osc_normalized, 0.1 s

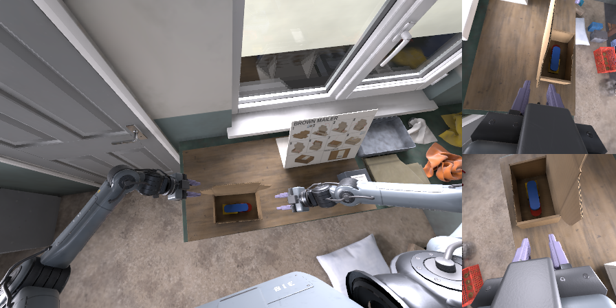R 228 -249 158, 14 56 -82, 98 -22 1, 39. L 375 88 229, -13 -56 -82, -98 20 1, 36. Base. Head -17 69. Camera 214 -16 964, 35 -10 -93, -29 -96 0

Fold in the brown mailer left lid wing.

[0.083, 0.051, 0.120, 0.059, -0.008, 0.000, 0.16, 0.000, 0.000, 0.000, 0.000, 0.000, 0.000, 0.24, 0.000, 0.000, 0.000, 0.000, 0.000]
